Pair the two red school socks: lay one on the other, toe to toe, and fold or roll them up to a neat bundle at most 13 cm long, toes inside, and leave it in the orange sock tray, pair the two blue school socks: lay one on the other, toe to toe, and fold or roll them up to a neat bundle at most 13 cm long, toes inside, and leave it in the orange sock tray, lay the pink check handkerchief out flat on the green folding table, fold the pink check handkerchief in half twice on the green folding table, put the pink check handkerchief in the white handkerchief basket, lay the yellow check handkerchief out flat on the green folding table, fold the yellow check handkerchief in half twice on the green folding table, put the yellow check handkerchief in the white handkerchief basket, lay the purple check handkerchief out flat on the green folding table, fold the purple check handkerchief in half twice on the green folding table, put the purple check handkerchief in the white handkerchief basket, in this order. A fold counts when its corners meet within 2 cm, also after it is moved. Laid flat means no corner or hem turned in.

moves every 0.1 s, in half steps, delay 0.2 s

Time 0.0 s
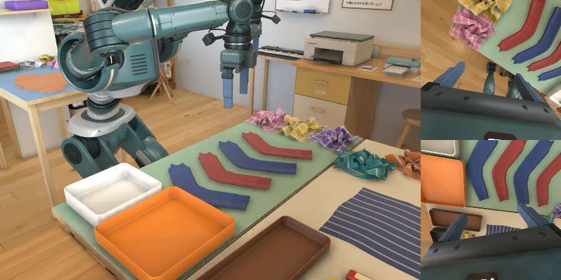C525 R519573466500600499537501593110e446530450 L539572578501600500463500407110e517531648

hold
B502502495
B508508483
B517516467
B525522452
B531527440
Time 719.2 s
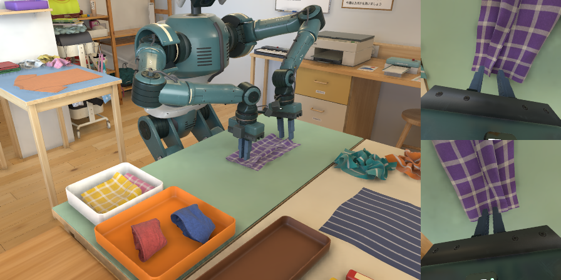C525 R530637506499600500573501431010e461570478 L572637543512599488428517568029e598541602

R500514500 L505500495
R500512500500500500505 L508500492
R500508498 L508498492
R503508497500500500507 L508498492
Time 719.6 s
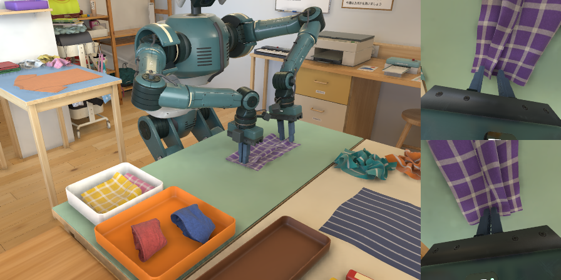C525 R529640507500600500573500431004e461572478 L573638543513598488428518567029e598542602

R505508495 L508496492
R505508495500500500506 L508492494
R503508495 L508490494
R504508493500500500506 L506492491
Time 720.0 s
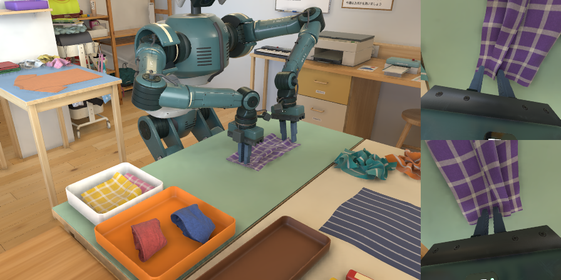C525 R530640506500600500573500431012e462572478 L575638541513598488428518568029e598542602

R504508493 L506494491
R504508493500500498507 L508496492
R503508495 L510498492
R503508495500500500506 L511498490
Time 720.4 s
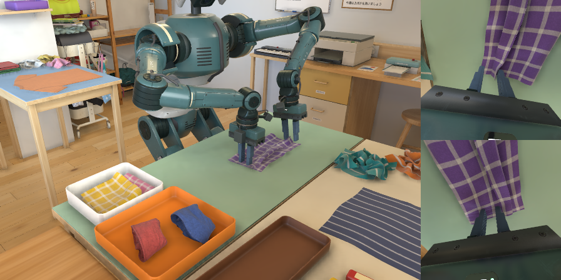C525 R531640505500600499573500431020e462572478 L576636540513598488428518567029e598542602

R503508495 L509500490
R503508495500500500505 L508502492
R504508493 L508502492
R503508495500500500506 L511504490
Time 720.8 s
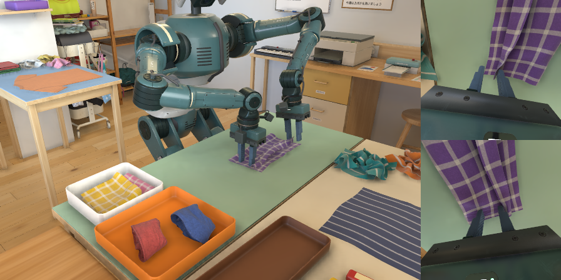C525 R532640504500600499573499431032e462572478 L578636538513598488428518567029e598542602

R505508495 L508506492
R503508497500500500505 L506506493
R503508495 L503508495e496500493
R503508495502500500506e504494499 L503510495
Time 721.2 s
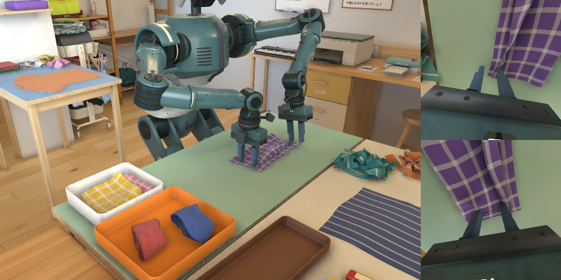C525 R533640504501600499573499431041e463572478 L580636536513598488428518567029e598543602

R503508495500500500500e506492500 L503510497
R503508497500500500505e504500501 L502512499
R503508495 L502512499
R503508495 L500508498
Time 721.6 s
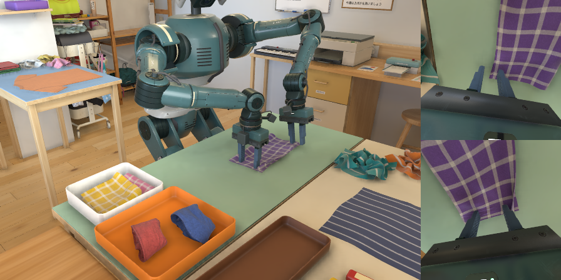C525 R533640503501600500573499431051e464571478 L581638535513598488428518567029e598544600

hold
L500506498
hold
hold
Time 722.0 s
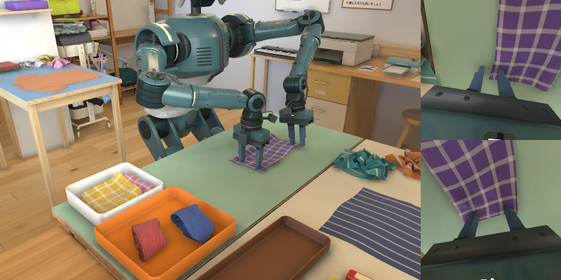C525 R534640502501600500573499431055e464571478 L581639535513598488428518567029e598545600

L502506499
L505504497
L507504496
L510506494
L510506494
L510506494
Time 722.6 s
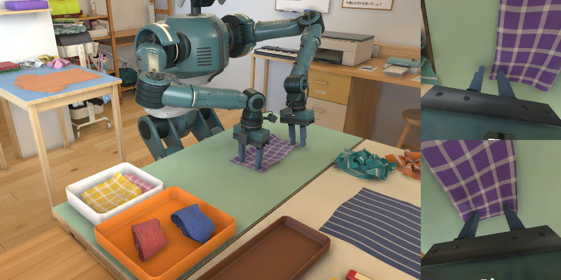C525 R534640502501600500573499431055e464571478 L581639535512598488428517568029e598545600

L510506494
L507504496
R500504498 L505498497
R500502498501500502500 L502490499
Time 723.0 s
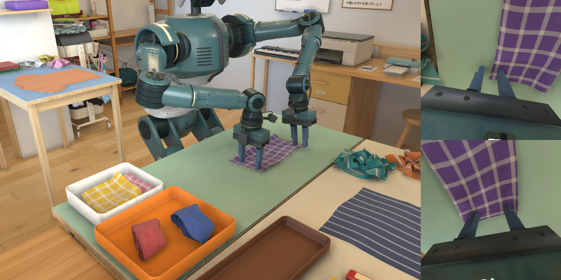C525 R534640502501600500573499431055e464571478 L583639534512598488428517567029e598546600

R500500498503500503500 L502482499
R500496498503500505500 L500476500
R501494496503500505500 L500472500502498500500
R501494496505500503500 L501470502501498502503
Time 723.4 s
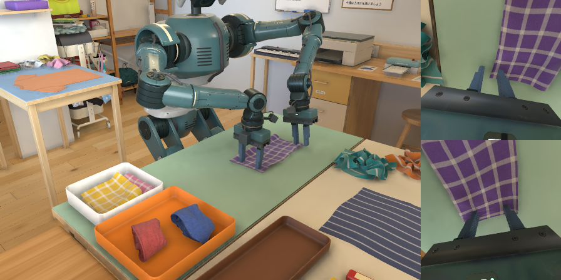C525 R534640502500600500573500431055e464571478 L584638533512598488428517567029e598545600

R503496495 L500470506501496502500
R506498491501500502500 L501468513503494503503e501478513
R509500490 L503468519505494505500e502476517
R509500488 L506468526505494505500e508482527
